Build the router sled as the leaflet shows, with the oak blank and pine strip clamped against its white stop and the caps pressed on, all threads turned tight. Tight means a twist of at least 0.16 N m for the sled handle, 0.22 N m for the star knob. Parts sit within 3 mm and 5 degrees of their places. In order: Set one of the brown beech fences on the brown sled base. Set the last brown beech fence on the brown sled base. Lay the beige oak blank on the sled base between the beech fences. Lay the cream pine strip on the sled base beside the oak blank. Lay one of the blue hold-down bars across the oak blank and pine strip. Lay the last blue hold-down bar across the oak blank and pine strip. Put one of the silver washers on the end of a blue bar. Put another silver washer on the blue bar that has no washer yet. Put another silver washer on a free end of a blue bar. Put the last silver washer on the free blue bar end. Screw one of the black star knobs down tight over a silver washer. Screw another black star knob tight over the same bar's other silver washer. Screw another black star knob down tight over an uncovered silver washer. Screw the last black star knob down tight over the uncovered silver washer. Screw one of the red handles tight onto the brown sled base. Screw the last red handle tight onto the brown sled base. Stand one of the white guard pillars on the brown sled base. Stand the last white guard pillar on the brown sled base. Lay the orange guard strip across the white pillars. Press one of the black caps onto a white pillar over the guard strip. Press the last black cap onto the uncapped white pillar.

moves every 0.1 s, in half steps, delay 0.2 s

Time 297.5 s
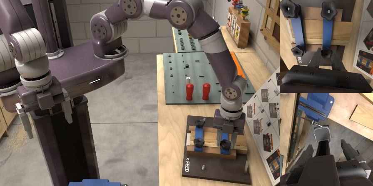C533 R434621398499600501416500445094e401514433 L565678435499600500585501448035e530565458

L498502501502618499500
L498502501502612499500
L498502501500596500500
L498502501500576500500
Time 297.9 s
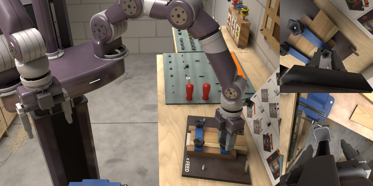C533 R434621398499600501416500445094e401514433 L565678435499600500515500401035e530565458

L498502501502544499500
hold
hold
L498502501500500500514
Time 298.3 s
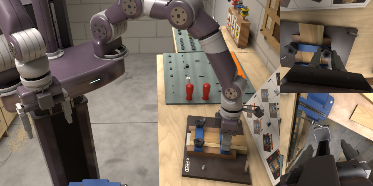C533 R434621398499600501416500445094e401514433 L565678435499600500470500405035e530565458

hold
L498500501502500499500
hold
L496496502500496500500
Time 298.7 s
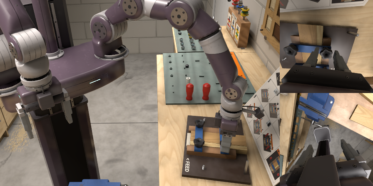C533 R435621398499600501416499446094e401514433 L565679435499600500469500405049e530566458

L496494502500472500500
L498494501500442500500
L498496501500416500500
L498498501502398499500
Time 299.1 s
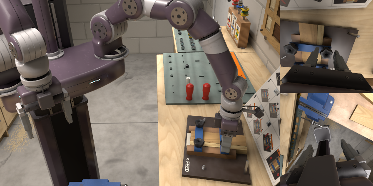C533 R434621398499600501416500445094e401514433 L565678435499600501484500401049e530565458

L498498501502388499500
L498498501499386498500
L496498502499388498500
L498498501500388500500
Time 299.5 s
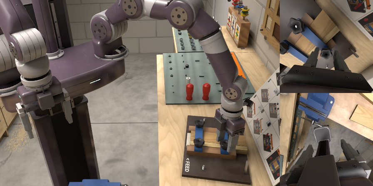C533 R435621398499600501416499445094e401514433 L565678435499600501558501419049e530565458

L497496499500388500500
L497498499500386500500
L498498501500388500500
L498498501500388500500
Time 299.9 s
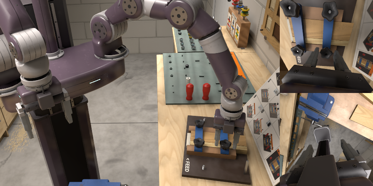C533 R434621398499600501416499445094e401514433 L565678435499600500600501491049e529565458

L498498501500388500500
L498498501500388500500
L498498501500388500500
L496498502500388500500
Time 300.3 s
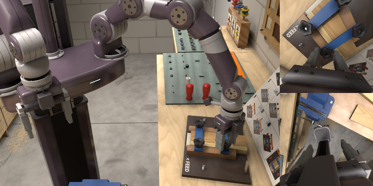C533 R434621398499600501416499445094e401514433 L565678435499600500572500569049e530565458

L496498502500386500500
L498498501502386499500
L498498501502388499500
L497498499499388498500
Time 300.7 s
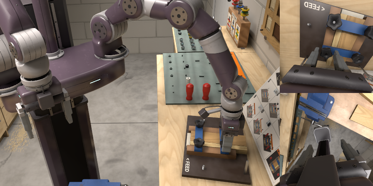C533 R434621398499600501416499445094e401514433 L565678435499600501495499600049e530565458

L498496501499388498500
L496496502500386500500
L498498501500388500500
L498498501499388498500
